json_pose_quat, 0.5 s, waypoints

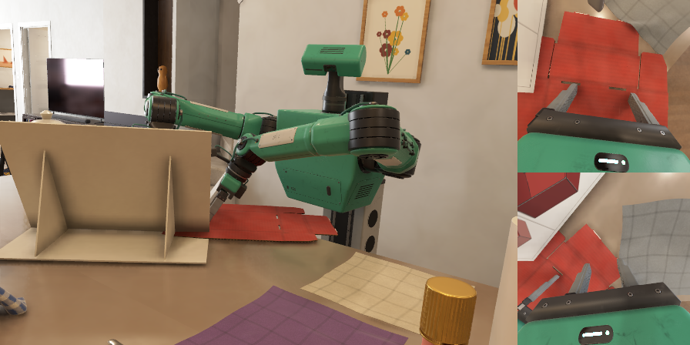R 609 -156 999, 11 3 -99, 27 -96 0, 50. L 496 -64 939, 36 -37 -85, -72 -69 -1, 99. Base. Camera 1220 814 1286, -70 -68 -20, -70 71 6
{"right": {"position": [0.609, -0.156, 0.999], "rotation": [0.009, -0.989, -0.136, -0.055], "gripper": 0.050}, "left": {"position": [0.496, -0.064, 0.939], "rotation": [0.104, 0.885, -0.378, 0.250], "gripper": 0.099}, "base": [0.000, 0.000, 0.000]}

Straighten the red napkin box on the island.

{"right": {"position": [0.610, -0.156, 0.998], "rotation": [0.008, -0.989, -0.136, -0.054]}, "left": {"position": [0.503, -0.045, 0.924], "rotation": [0.113, 0.867, -0.426, 0.233], "gripper": 0.100}}
